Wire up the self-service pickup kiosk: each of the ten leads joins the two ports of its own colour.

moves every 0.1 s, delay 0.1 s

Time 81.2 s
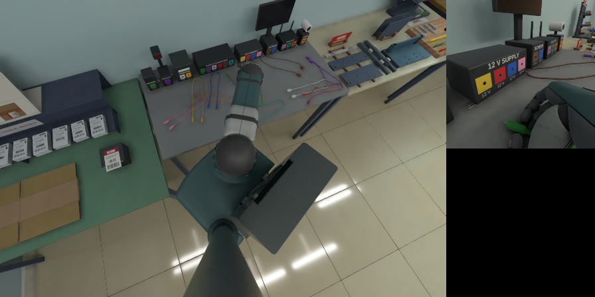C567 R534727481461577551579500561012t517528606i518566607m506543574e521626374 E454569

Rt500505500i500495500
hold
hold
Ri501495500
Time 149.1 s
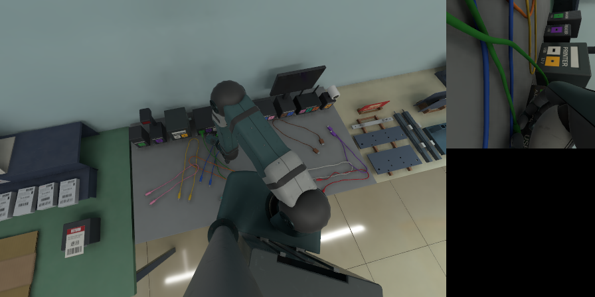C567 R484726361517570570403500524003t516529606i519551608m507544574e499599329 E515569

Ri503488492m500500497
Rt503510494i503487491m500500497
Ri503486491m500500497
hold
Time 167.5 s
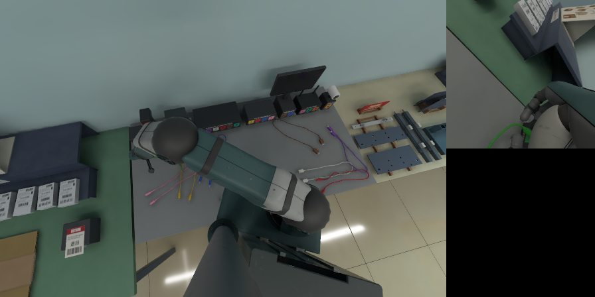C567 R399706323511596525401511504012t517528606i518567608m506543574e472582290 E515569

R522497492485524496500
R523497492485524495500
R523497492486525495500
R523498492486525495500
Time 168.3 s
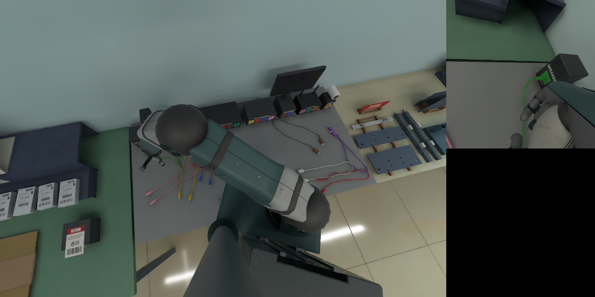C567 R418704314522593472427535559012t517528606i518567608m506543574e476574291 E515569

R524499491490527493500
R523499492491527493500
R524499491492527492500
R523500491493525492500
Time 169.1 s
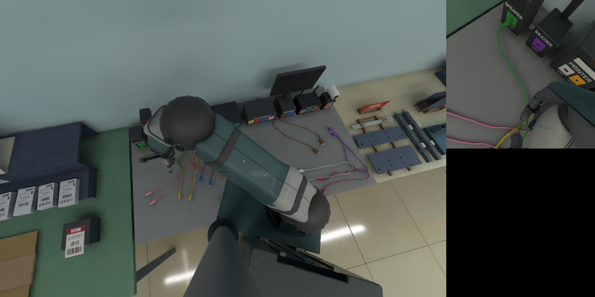C567 R433703307509581443482558580012t517528606i518567608m506543574e480569292 E515569

R516500493497518494500
R521500491496524491500
R523501491496526490500
R524501491497527489500
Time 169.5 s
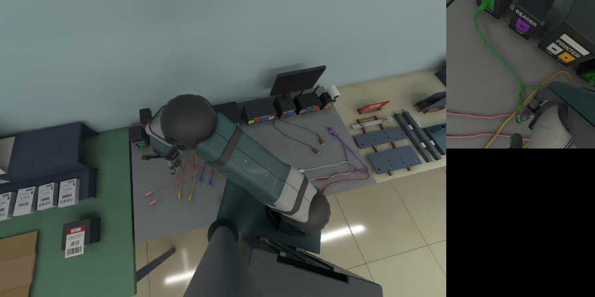C567 R439703304501578438507562578012t517528606i518567608m506543574e480568292 E515569

R524501490498527489500
R524502490499526488500
R523503490500526488500
R523504490501526487500
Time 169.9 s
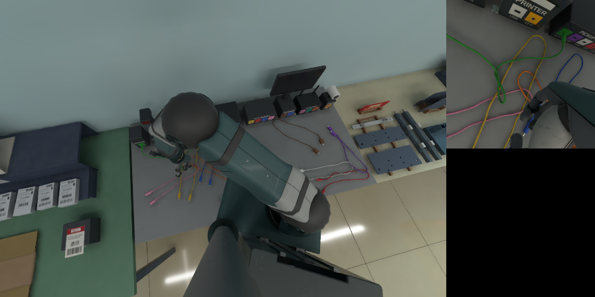C567 R448703300489577438544560567012t517528606i518567608m506543574e481567292 E515569

R523504489502526486500
R524504489502525486500
R523505489503524486500
R522505490504523486500
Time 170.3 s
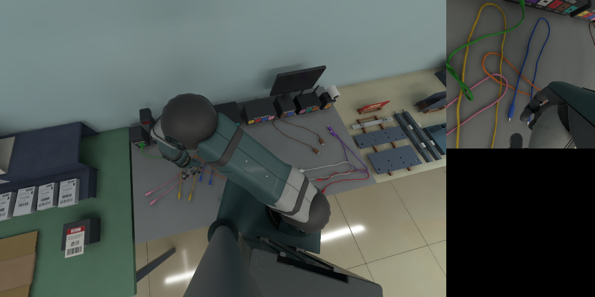C567 R458705296482582445576547545012t517528606i518567608m506543574e481567292 E515569

R515504493503516490500
R508502496502508494500
R507503497501507495500
R510504496503510493500
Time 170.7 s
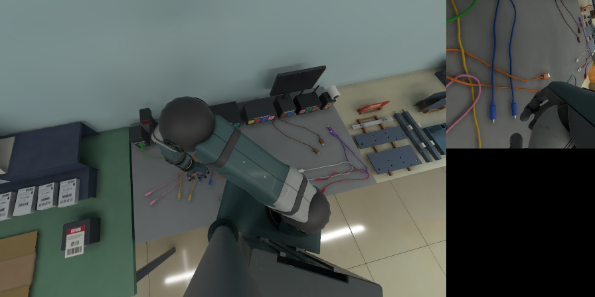C567 R464707294482587454590533527012t517528606i518567608m506543574e479569291 E515569

R516506493505515489500
R520507491507519486500
R522509490508520484500
R521511491508518485500
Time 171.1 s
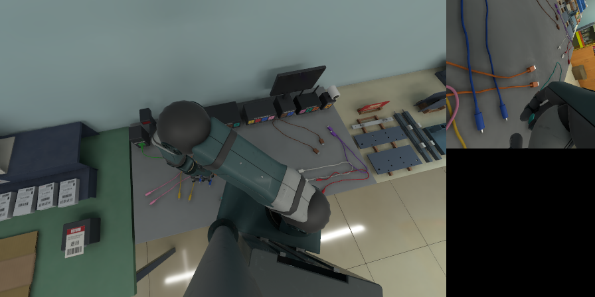C567 R471710291486592462598519510012t517528606i518567608m506543574e477572291 E515569

R516514493507514488500
R511515496505509492500
R506514498502505496500
R502511499
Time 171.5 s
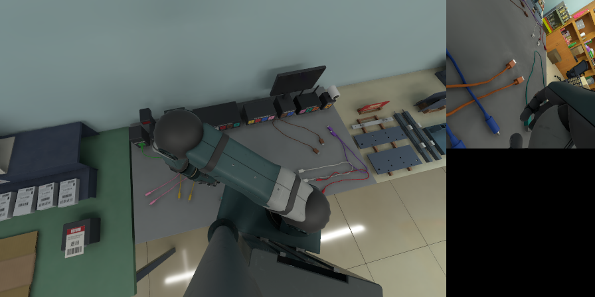C567 R478715289496596474600501490012t517528606i518567608m506543574e474578291 E515569

R500506500500500500500
hold
R500500500
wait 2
R500502502500501500500
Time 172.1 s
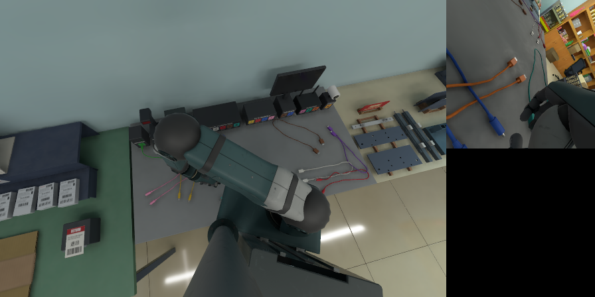C567 R478718289497597474599500489012t517528606i518567608m506543574e473581292 E515569

R501505504500502500500
R501507506500503500500
R501509507
R501511507500502500500
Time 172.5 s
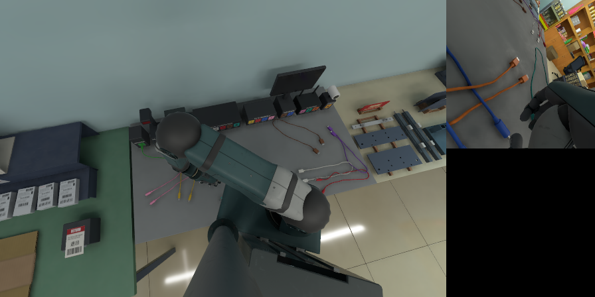C567 R478720291497597475599500487012t517528606i518567608m506543574e473583293 E515569

R501512506500502500500
R501512503
R501510501
R500509500
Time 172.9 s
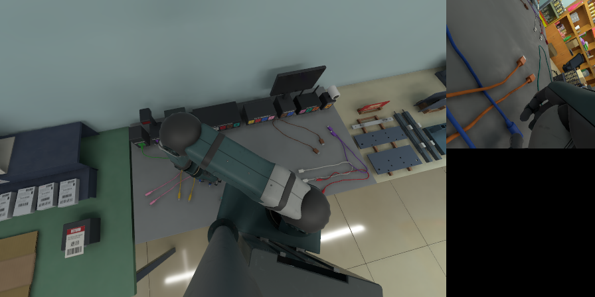C567 R479725293496597474599500484012t517528606i518567608m506543574e473588296 E515569

R500507500
R500504500
hold
Rt500505500i500495500
hold
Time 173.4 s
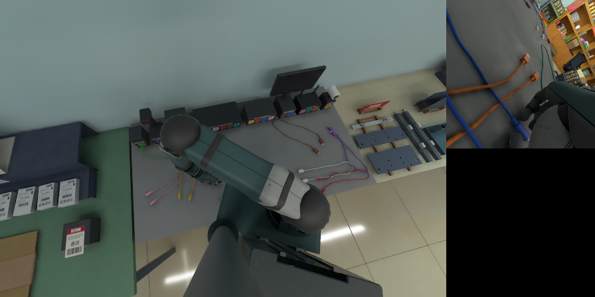C567 R479728293496597474599500484012t517528606i518567607m506543574e472590297 E515569

hold
Ri500495500
hold
Rt500501500i500495500
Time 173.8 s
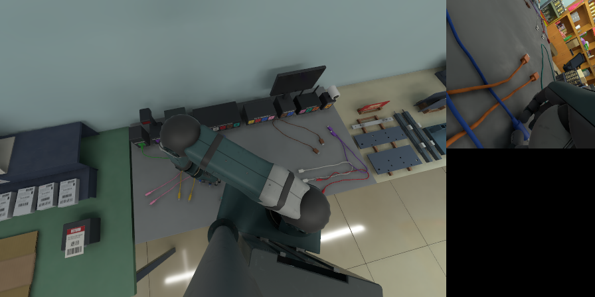C567 R479728293496597474599500484005t517533606i518561607m506543574e472590297 E515569

Rt500502500i500495500
Rt500503500
Rt500501499i500499499
R500501500t501504497i501496497m500500497
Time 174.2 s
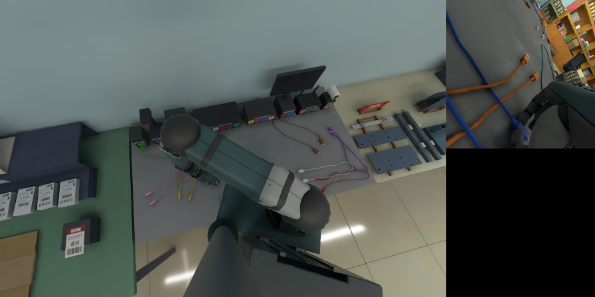C567 R479727293496597474599500484002t517534607i518557608m506543574e472590296 E515569

Rt502508495i502492495
Rm500500497
Rt501509497i502491496m500500497
Rt500506498i500494497m500500497
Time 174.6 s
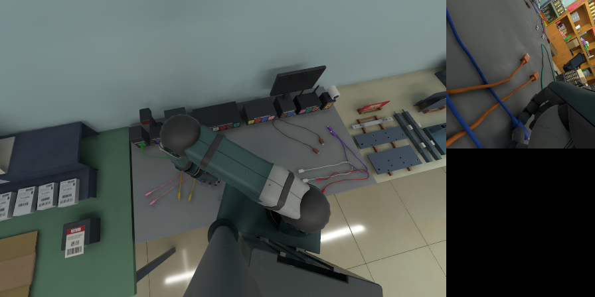C567 R479728293496597474599500484000t518535605i519557607m506543571e472590296 E515569

Rt500504499i500495498m500500497
Rt500505498i500494497m500500497
Ri501495498m500500497
R501499500t501507497i501493496m500500497
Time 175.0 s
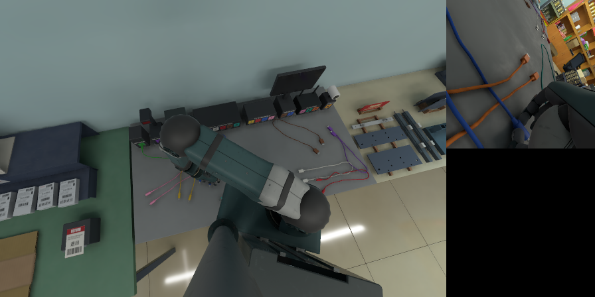C567 R479728293496597474599500484000t518535606i519557607m506544568e472590296 E515569

R501494500i501492496m500500497
R500487500t501506497i501493496m500501498
R500477501500501500500t501505498i501494497m500501498
R500469503m500501499
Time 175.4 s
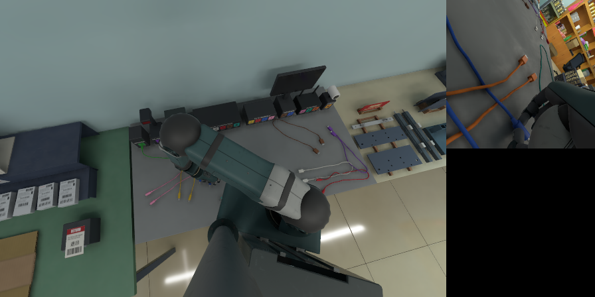C567 R479725293496597474599500484000t518535606i519557607m506544564e472588296 E515569

R499459506500502500500
R498454508500502500500t500505498
R499467506
R500485503500501499500t500507497i501493496
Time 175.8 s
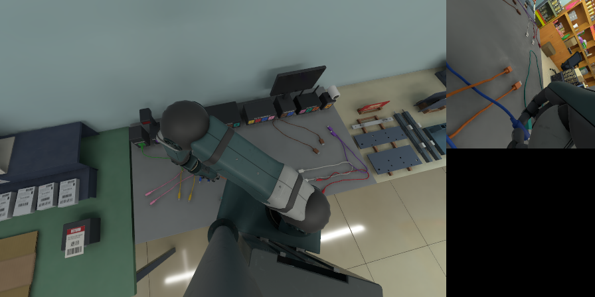C567 R478709295495597475598501482001t518535606i519557608m506545563e478574295 E515569

R499484504500501499500t501508496i502491495
R498471507500502500500t501510495i502490494
R498456509500503500500t501511495i502489494
R498450510500503500500t502512494i503488493
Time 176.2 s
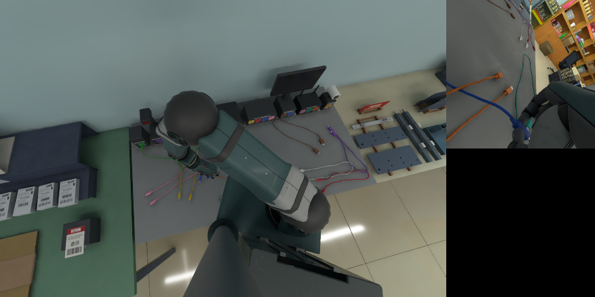C567 R478700297495597475598500480001t518535606i519556607m506545563e483567294 E515569

R498457509
R499470507500502499500
R499481504t501512494
R499484503500501500500
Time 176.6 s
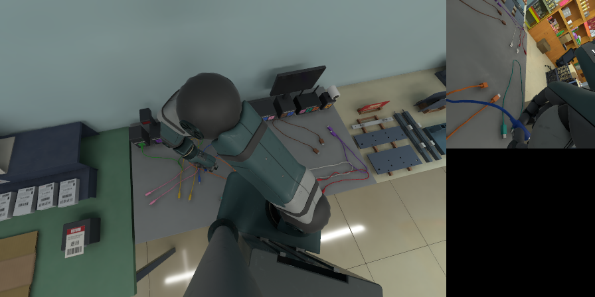C567 R477683301494597475597500477000t518535606i518556608m506545563e491556292 E515569

R499471505500501500500
R500454508500502500500
R501444509500502500500t501508496i502491494
R502446507500502500500t501509496i502490494
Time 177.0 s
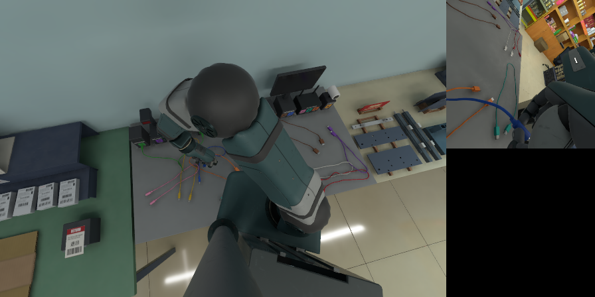C567 R477671303493597475597500474000t518535606i519556608m506545563e497549289 E515569

R501464504t501510495i502489493
R501482501t501512494i502488492
R500485501i502488492
R500474503501501501500t502513494i499487492
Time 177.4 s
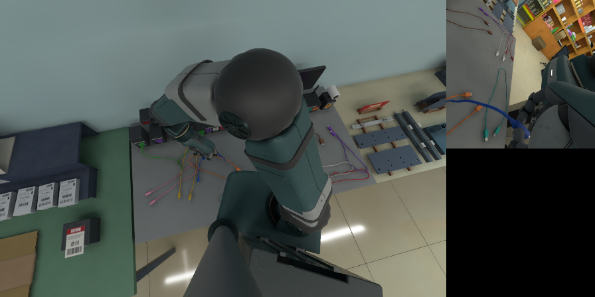C567 R477655305492597476596501472000t517535605i522556608m506545563e505542285 E515569

R501459505502502503500
R501448505504502505500
R499443506505501507500t503511495i502488492
R497443507506501508500t503512494i502486491
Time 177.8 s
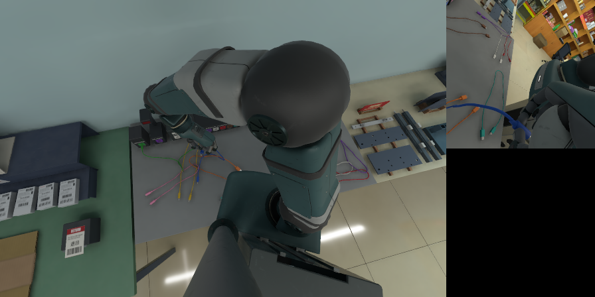C567 R477643306489597478596504471000t516536606i520556608m506545563e514536280 E515569

R497444508507501509500
R496443508507501510500i503487491
R496443507508501510500
R496444507508502510500
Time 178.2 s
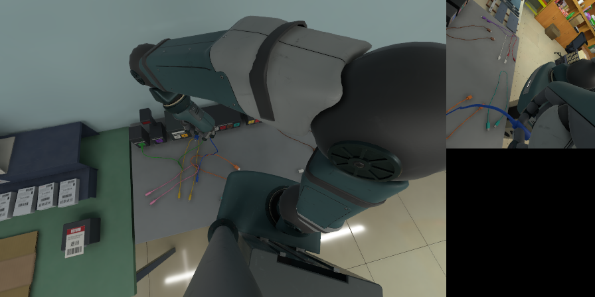C567 R476616310475596488593521470000t517535606i519556608m506545563e528529270 E515569

R496445508508502510500
R495444508508501511500
R495444508509501511500
R496445507508501511500
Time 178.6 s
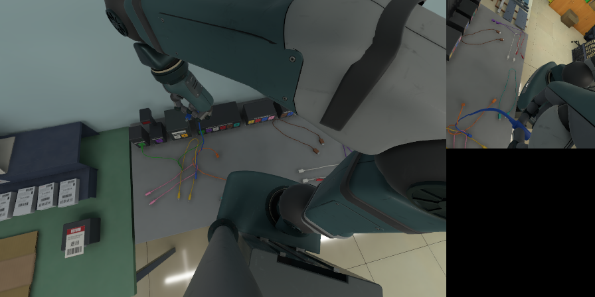C567 R473593314461592500588538472000t517535606i519556608m506545563e538527263 E515569

R496450507508501510500
R496458506506501508500
R498475503504500505500
R499491501
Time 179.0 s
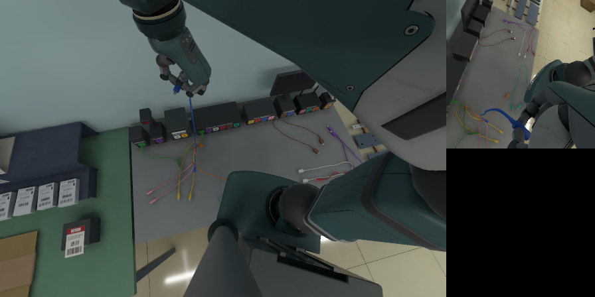C567 R471572317448585511581553476000t518535606i519556608m506545563e542527260 E515569

hold
hold
hold
hold
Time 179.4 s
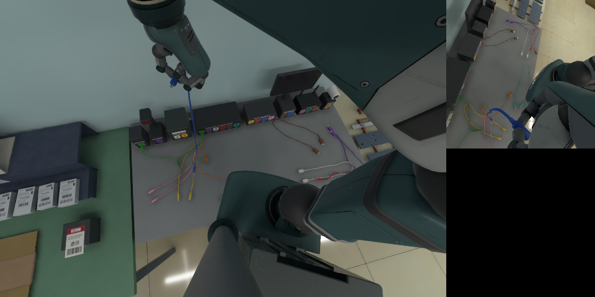C567 R471570317447584511581554477000t518535606i519556608m506545563e543527259 E515569

hold
hold
hold
hold
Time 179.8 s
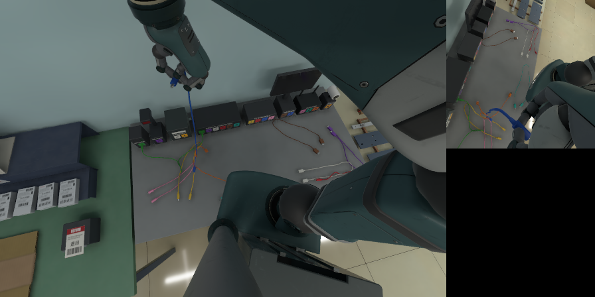C567 R471570317447584511581554477000t518535606i519556608m506545563e543527259 E515569

hold
hold
hold
hold
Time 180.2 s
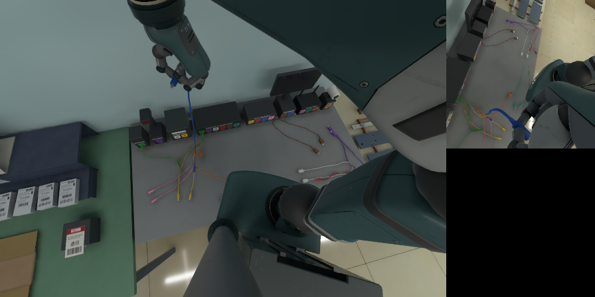C567 R471570317447584511581554477000t518535606i519556608m506545563e543527259 E515569

hold
R500488505502502502500
R500475511504503505500
R501464516506504508500
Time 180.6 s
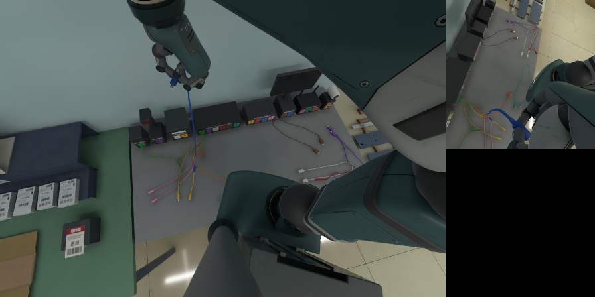C567 R471568318446583513580555476000t518535606i519556608m506545563e543527259 E515569

R501458518508504509500
R501455519508504509500
R501456519508504509500
R500458519508504508500
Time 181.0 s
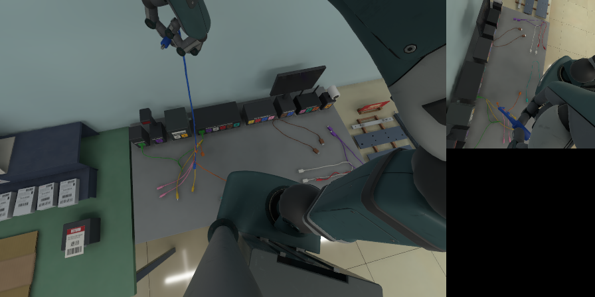C567 R471552326438575524572566478000t518535606i519556608m506545563e542527260 E515569

R501461518508504508500
R501468515507503507500
R501475511505502505500
R501485507503501503500
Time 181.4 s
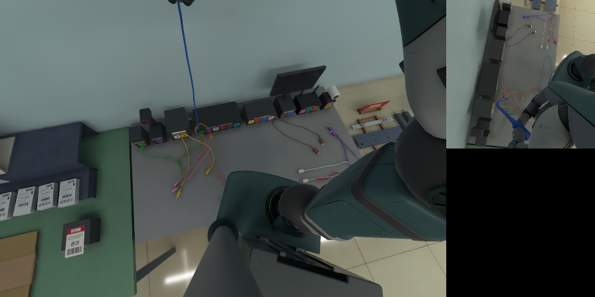C567 R470536333432565534563575482000t518535606i519556608m506545563e540527262 E515569

hold
Rt501510496
Rt501506498i502491494
Rt500504499i501493495
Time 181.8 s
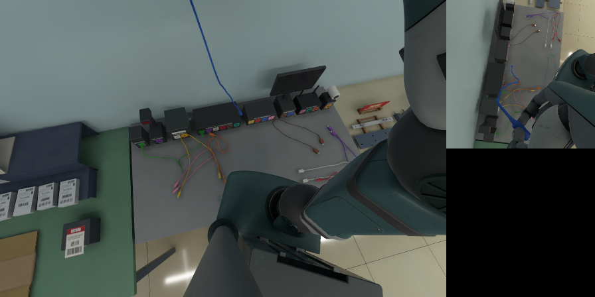C567 R471532335431562536561577483000t518535606i519556608m506545563e539527263 E515569

R500500500t500505499
hold
hold
hold
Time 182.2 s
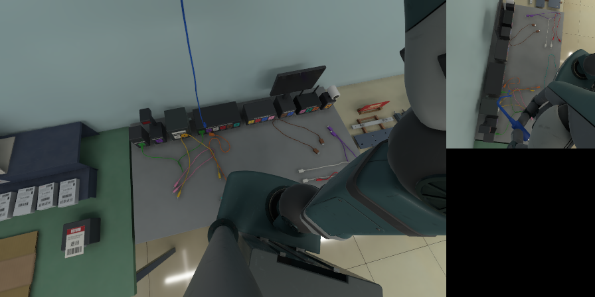C567 R471532335431562536561577483002t518534607i519556608m506545563e539527263 E515569

hold
hold
hold
hold
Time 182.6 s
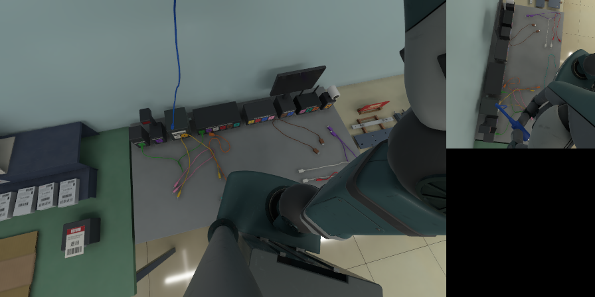C567 R471532335431562536561577483002t518534607i519556608m506545563e539527263 E515569

hold
hold
hold
hold
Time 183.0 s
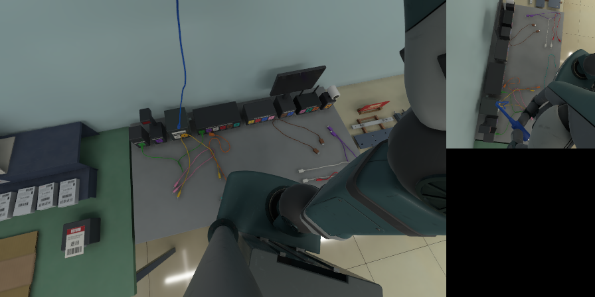C567 R471532335431562536561577483002t518534607i519556608m506545563e539527263 E515569

hold
hold
hold
hold
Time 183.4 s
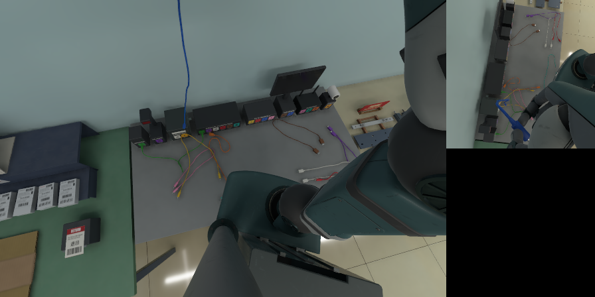C567 R471532335431562536561577483002t518534607i519556608m506545563e539527263 E515569

hold
hold
hold
hold
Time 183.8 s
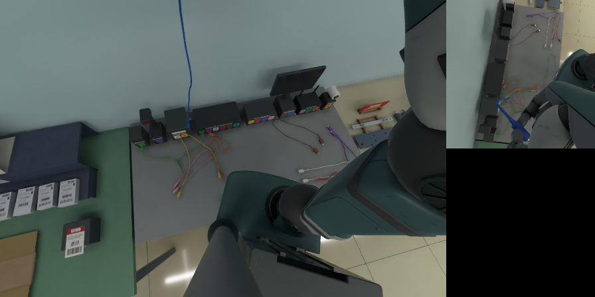C567 R471532335431562536561577483002t518534607i519556608m506545563e539527263 E515569

Rt500507497i501493496
hold
hold
hold
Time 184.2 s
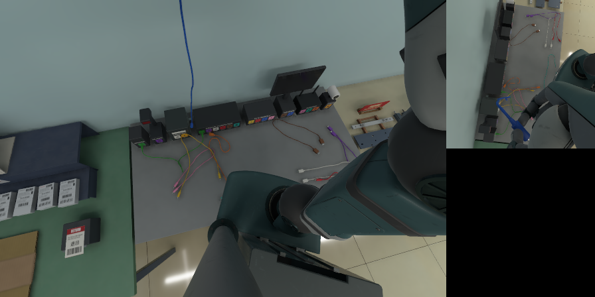C567 R471532335431562536561577483002t518534607i519556608m506545563e539527263 E515569

hold
hold
hold
hold
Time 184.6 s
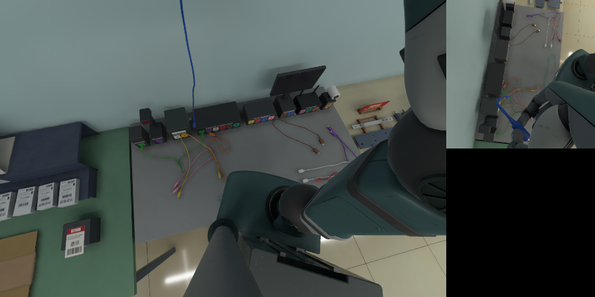C567 R471532335431562536561577483002t518534607i519556608m506545563e539527263 E515569

hold
hold
hold
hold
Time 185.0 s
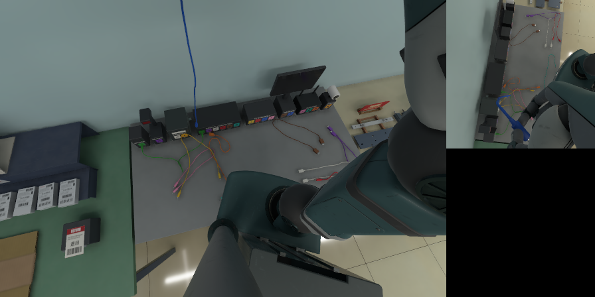C567 R471532335431562536561577483002t518534607i519556608m506545563e539527263 E515569

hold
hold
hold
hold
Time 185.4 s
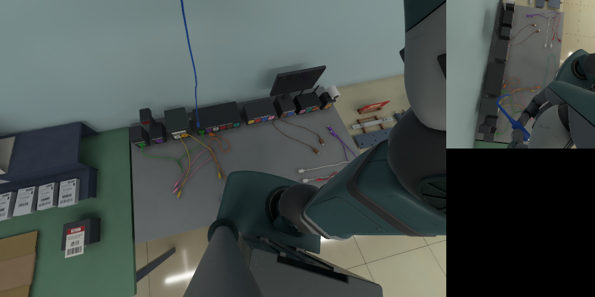C567 R471532335431562536561577483002t518534607i519556608m506545563e539527263 E515569

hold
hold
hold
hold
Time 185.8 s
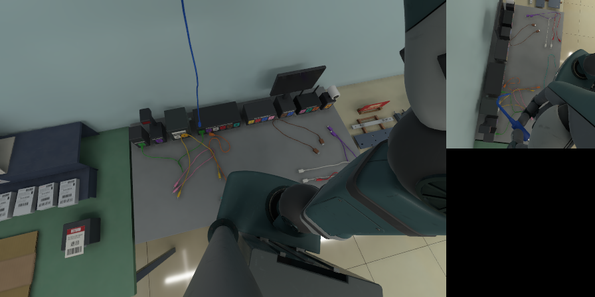C567 R471532335431562536561577483002t518534607i519556608m506545563e539527263 E515569

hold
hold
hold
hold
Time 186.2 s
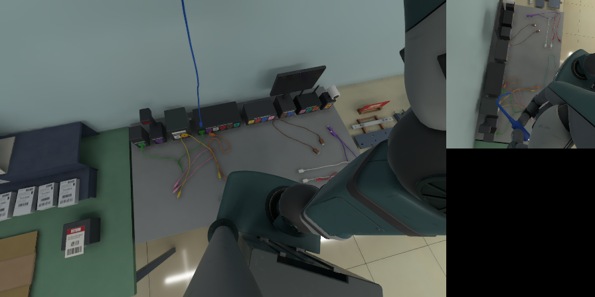C567 R471532335431562536561577483002t518534607i519556608m506545563e539527263 E515569

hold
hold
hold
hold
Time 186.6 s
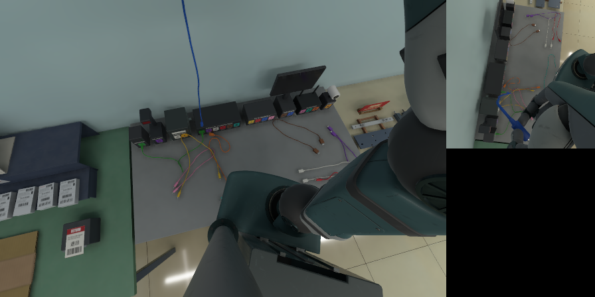C567 R471532335431562536561577483002t518534607i519556608m506545563e539527263 E515569

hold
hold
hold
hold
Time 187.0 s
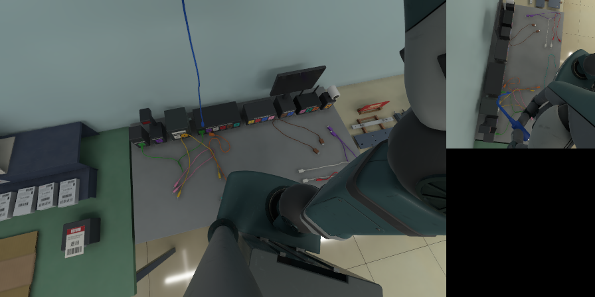C567 R471532335431562536561577483002t518534607i519556608m506545563e539527263 E515569

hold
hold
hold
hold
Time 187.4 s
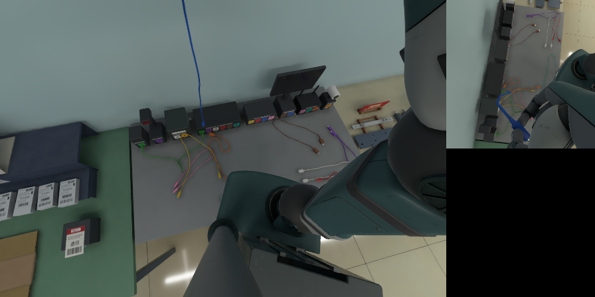C567 R471532335431562536561577483002t518534607i519556608m506545563e539527263 E515569

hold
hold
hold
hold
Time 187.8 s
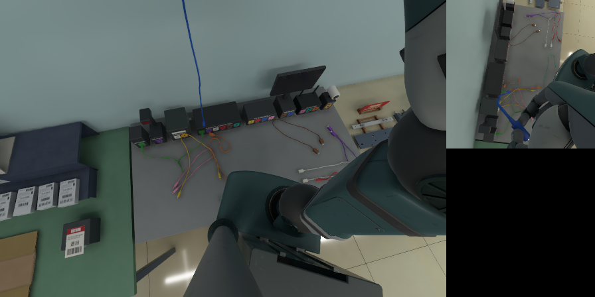C567 R471532335431562536561577483002t518534607i519556608m506545563e539527263 E515569

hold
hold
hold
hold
